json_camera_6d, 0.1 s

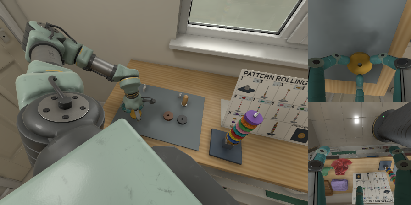R 536 243 101, 0 61 79, -67 -59 45, 142, tips 0 -82 147, 71 41 147, -71 41 147. L -94 54 760, 1 60 80, 36 74 -57, 50, tips 0 33 136, 28 -16 135, -28 -16 135. Base. Head 48 52. Camera 694, 0 -61 -79
{"right": {"position": [0.536, 0.243, 0.101], "rotation": [-0.745, 0.530, -0.405, -0.667, -0.591, 0.453], "gripper": 0.142, "thumb": [0.000, -0.082, 0.147], "index": [0.071, 0.041, 0.147], "middle": [-0.071, 0.041, 0.147]}, "left": {"position": [-0.094, 0.054, 0.760], "rotation": [0.934, -0.288, 0.212, 0.357, 0.743, -0.566], "gripper": 0.050, "thumb": [0.000, 0.033, 0.136], "index": [0.028, -0.016, 0.135], "middle": [-0.028, -0.016, 0.135]}, "base": [0.000, 0.000, 0.000], "head": [0.839, 0.916]}

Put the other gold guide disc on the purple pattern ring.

{"right": {"position": [0.537, 0.243, 0.101], "rotation": [-0.745, 0.531, -0.404, -0.667, -0.592, 0.452], "gripper": 0.142, "thumb": [0.000, -0.082, 0.147], "index": [0.071, 0.041, 0.147], "middle": [-0.071, 0.041, 0.147]}, "left": {"position": [-0.044, 0.041, 0.713], "rotation": [0.934, -0.286, 0.213, 0.357, 0.743, -0.567], "gripper": 0.034, "thumb": [0.000, 0.027, 0.134], "index": [0.021, -0.011, 0.132], "middle": [-0.020, -0.012, 0.132]}, "base": [0.000, 0.000, 0.000], "head": [0.839, 0.916]}
